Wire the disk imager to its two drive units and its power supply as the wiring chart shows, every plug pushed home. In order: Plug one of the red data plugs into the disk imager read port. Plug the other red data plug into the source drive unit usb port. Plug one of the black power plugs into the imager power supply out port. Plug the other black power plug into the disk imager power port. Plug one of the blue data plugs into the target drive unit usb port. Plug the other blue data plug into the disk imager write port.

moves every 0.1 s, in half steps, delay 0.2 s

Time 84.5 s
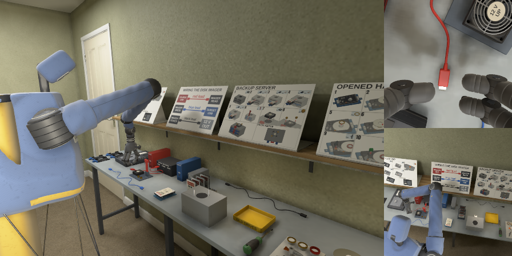C510 R383642654497600501458500409030t500473659i515525660m485525660e439501574

hold
hold
R500498498
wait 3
R500514502502498500500e510528501
R502530504502494500500e518556502
R504536504500494500500e511554507
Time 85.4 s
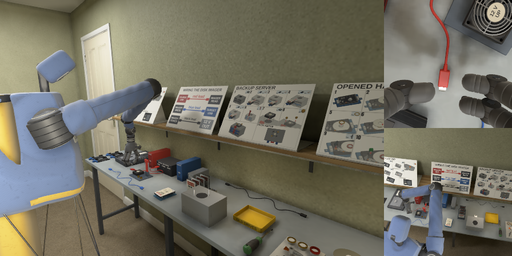C510 R383643654497600502458500409030t500473659i515525660m485525660e440501574

R504536504500494498500
R500530502
R498522498
R500516498
R500516500
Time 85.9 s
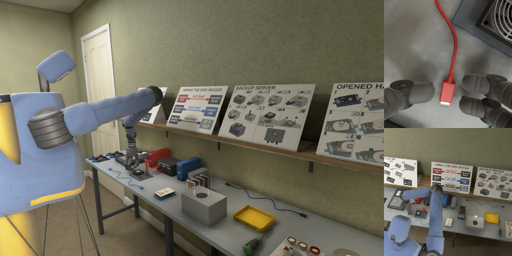C510 R384653655497600501463500407030t500473659i515525660m485525660e441512576

hold
Rt500505500i500497501m500496500
hold
Rt500505501m500496501
R500504498i500497502m500496501
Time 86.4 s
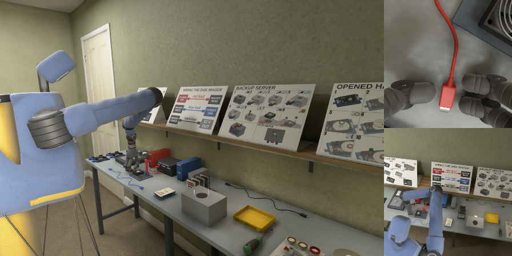C510 R384655655498600502463501407025t500476658i515524659m485523659e441514577

Rt500502501i500497502m500496501
Rt500502500i500496501m500495500
Rt500503500i500496501m500495500
Rt500503500i500496501m500495500
Rt500498500i500496501m500501500
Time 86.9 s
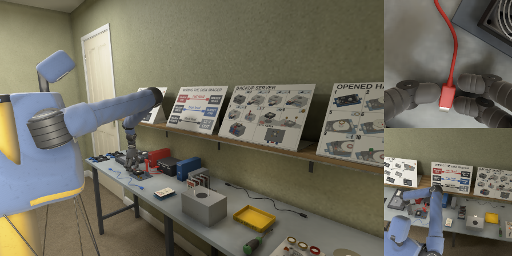C510 R384655655498600502463501407016t500480658i515520659m485517660e441514577

Ri500496501m500501500
Ri500496501
Rt500499501
Ri500497502
Ri500497502
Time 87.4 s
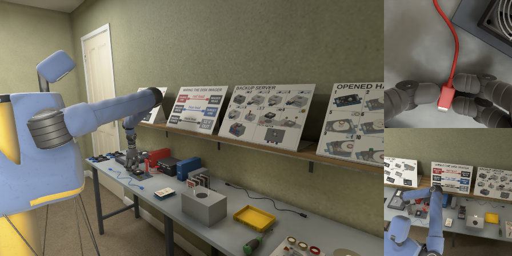C510 R384655655498600501463500407013t500479658i515514659m485516659e441514577

Ri500496501
Ri500496501
Ri500496501
Ri500496501
hold
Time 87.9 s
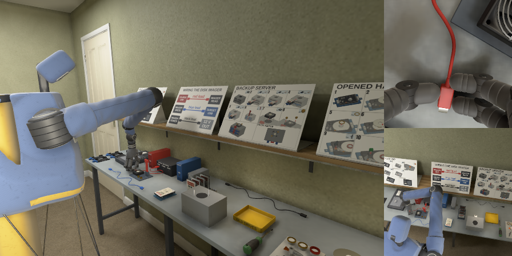C510 R384655655498600501463501407012t500479658i515511659m485516660e441514577

Ri500496501
Ri500496501
Ri500496501
hold
Ri500495500
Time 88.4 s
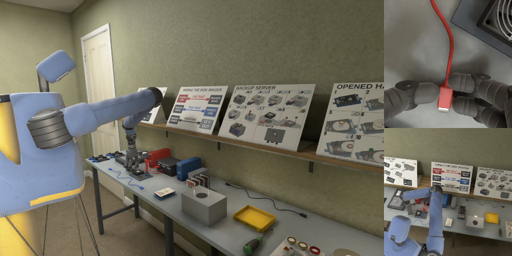C510 R384655655498600501463501407011t500479658i515508659m485516660e441514577

hold
Rt500503500i500499500m500499500
Rt500506498i500498499m500497499
Rt500509497i500495498m500494498
Rt500509496i500494497m500494497
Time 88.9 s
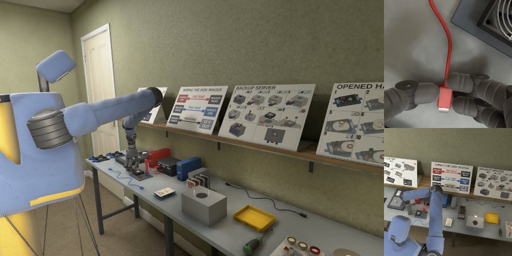C510 R384655655498600502463501407010t500479658i515508659m485516660e441514577

hold
Rt500508497
Ri500494498
hold
hold
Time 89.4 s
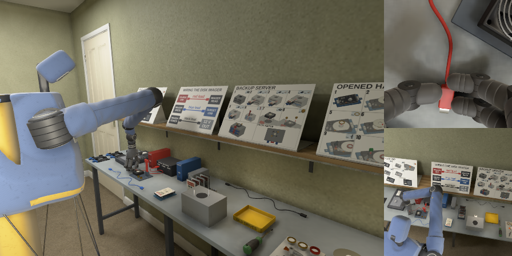C510 R384655655498600502463501407007t500482658i515508659m485515659e441514577

hold
Rm500494498
Rt500504498i500498499m500497499
Rt500497500i500508501m500504500
Rt500493501i500515501m500509501
Rt500492501i500516502m500510501
Rt500492502i500516502m500509501
R498504498t500493502i500513502m500508501
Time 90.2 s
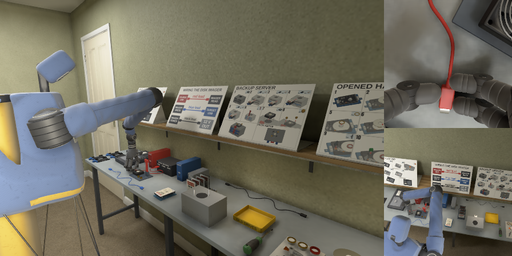C510 R384655655498600502463501407013t500480657i515513658m485518659e441514577

Rt500494503i500511503
R498502498m500505502
R498492498
R500482498t500499501i500506502m500503501
R500482498t500505498i500498499m500498499
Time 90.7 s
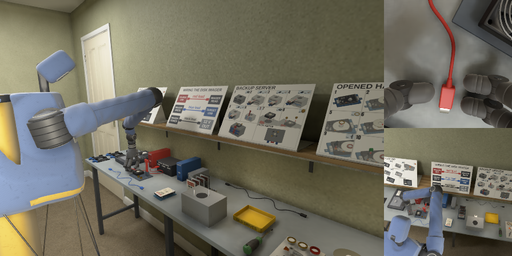C510 R384655655498600502463501407032t500472658i515527659m485527659e441514577

Rt500509497i500493498m500494498
Rt500502500i500497500m500497500
Rt500498500m500500501
R498498500t500497501i500498501m500500501
R498504500500496500500t500499499i500498499m500498499e504512500
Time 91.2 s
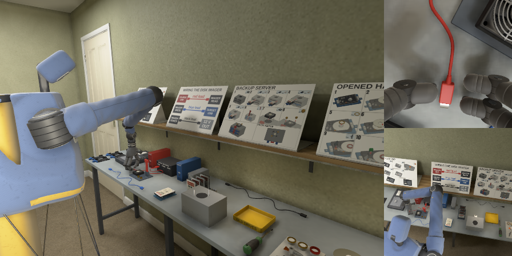C510 R384652655498600502463501407027t500477658i515527659m485525659e442512576

R498510500500494500500t500504498i500495498m500495498e508526499
R498512500500496500500t500500501i500499500m500499500e510532499
R498512500t500499501m500501501e510534499
R500508500e510526497
Re504516500
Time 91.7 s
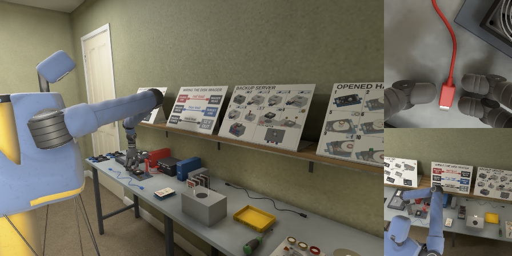C510 R384654655497600501465500406025t500476657i515524659m485523659e443516576

Rt500504501i500497502m500496501
hold
Ri500496501m500495500
Rt500503500i500496501m500495500
Rt500503500i500496501m500495500
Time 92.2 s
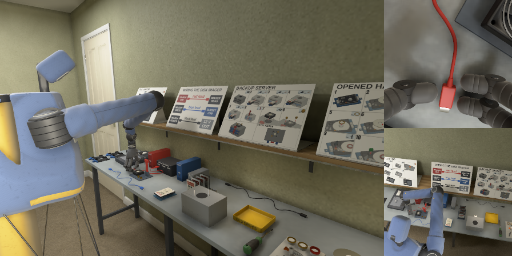C510 R384655655497600501465500406022t500477658i515523659m485521660e443519576

Ri500496501m500495500
Rt500503500i500496501m500495500
Rt500498500m500501500
Ri500496501
hold
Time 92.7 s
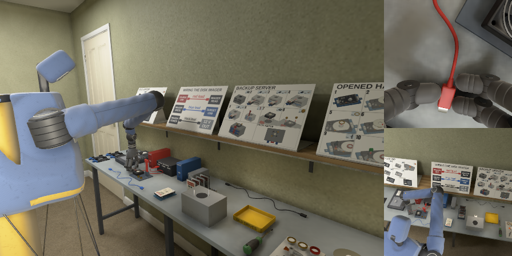C510 R384655655497600501465500406013t500480658i515517659m485515660e443519576

Rt500499501i500497502
Ri500497502
Ri500497502
Ri500496501
Ri500496501
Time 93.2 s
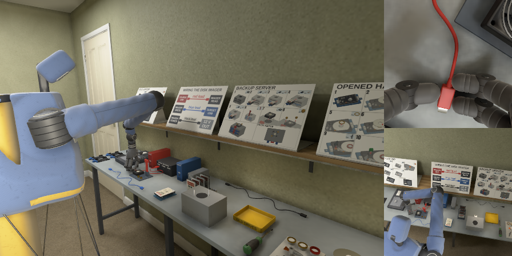C510 R384655655497600501465500406013t500479658i515513659m485516659e443519576

hold
Ri500496502
Ri500496501
hold
Ri500496501
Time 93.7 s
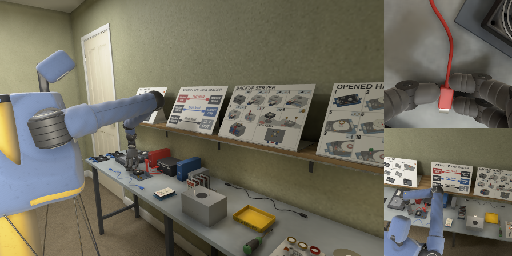C510 R384655655498600501465500406011t500479658i515509659m485517660e443519576

Ri500496501
hold
Ri500496501
Rt500503500i500500501
Rt500506498i500498499m500497499
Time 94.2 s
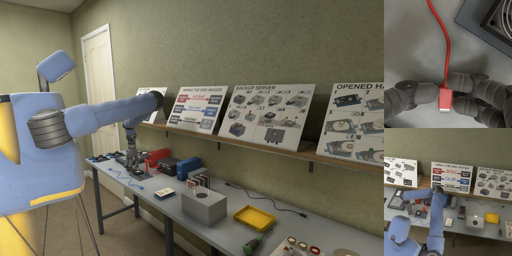C510 R384655655498600501465500406011t500479658i515507659m485517660e443519576

Rt500509497i500495498m500495498
Rt500509496i500494497m500494497
hold
Ri500493498
hold
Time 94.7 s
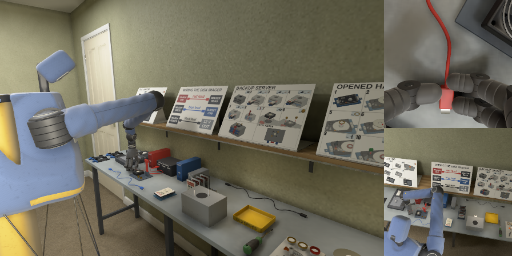C510 R384655655498600501465500406008t500481657i515507659m485516659e443519576

R498504498
Rt500506497i500495498m500496498
Rt500501499i500504500m500501499
Rt500495501i500514501m500507500
Rt500492502i500515501m500509501
Rt500491503i500517503m500508502
Rt500492503i500514503m500507502
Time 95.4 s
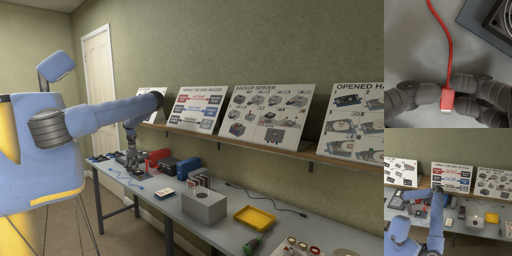C510 R384655655497600501465500406014t500480657i515513658m485519658e443519576

Rt500493503i500512503
Ri500510502m500504501
Ri500507502m500503501
Rt500496502
R498500498t500498501i500506502
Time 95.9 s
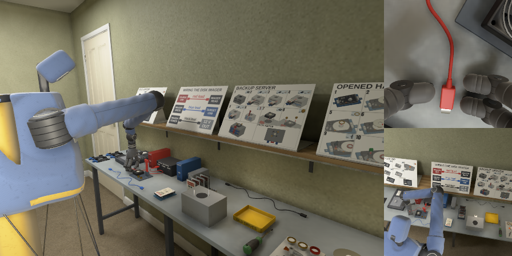C510 R384655655497600501465500406031t500473658i515527659m485526660e443519576

R498486498t500503500i500500501m500499500
R498480500t500507498i500496500m500495499
R500486500t500510496i500492497m500493497
Ri500494498
Rt500495502i500499501m500502501
R498498498t500493503
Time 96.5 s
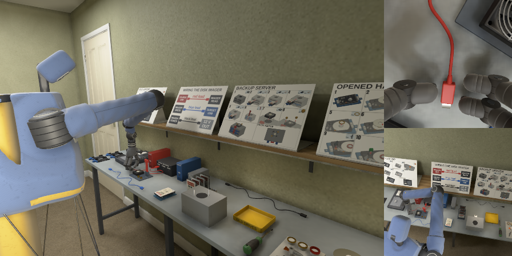C510 R384652655497600502465501406024t500478657i515526659m485523659e444517575

R496500498500496500500
R494504501500488500500
R494510503500488500500
R496514500500494500500
R498514498
